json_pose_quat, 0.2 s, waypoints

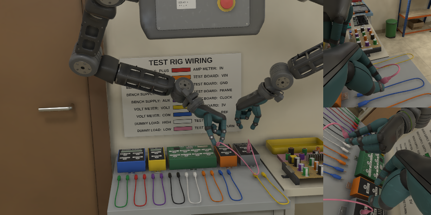R 235 -189 168, 29 -4 -95, 29 96 5, 12, tips 15 27 124, 15 67 126, 7 42 72, -10 40 66. L 164 -72 138, -51 0 -86, -1 100 0, 0, tips 15 -37 125, 16 -58 126, 7 -44 63, -10 -42 56. Base. Camera -1296 153 610, 97 -3 -23, -4 -100 -4
{"right": {"position": [0.235, -0.189, 0.168], "rotation": [0.150, 0.147, 0.978, 0.005], "gripper": 0.012, "thumb": [0.015, 0.027, 0.124], "index": [0.015, 0.067, 0.126], "middle": [0.007, 0.042, 0.072], "ring": [-0.010, 0.040, 0.066]}, "left": {"position": [0.164, -0.072, 0.138], "rotation": [0.262, 0.005, -0.965, 0.000], "gripper": 0.000, "thumb": [0.015, -0.037, 0.125], "index": [0.016, -0.058, 0.126], "middle": [0.007, -0.044, 0.063], "ring": [-0.010, -0.042, 0.056]}, "base": [0.000, 0.000, 0.000]}

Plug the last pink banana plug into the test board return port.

{"right": {"position": [0.199, -0.178, 0.174], "rotation": [0.221, 0.123, 0.968, 0.003], "thumb": [0.014, 0.027, 0.124], "middle": [0.007, 0.043, 0.073], "ring": [-0.010, 0.040, 0.065]}, "left": {"position": [0.163, -0.072, 0.138], "thumb": [0.016, -0.051, 0.121], "index": [0.018, -0.045, 0.122]}}
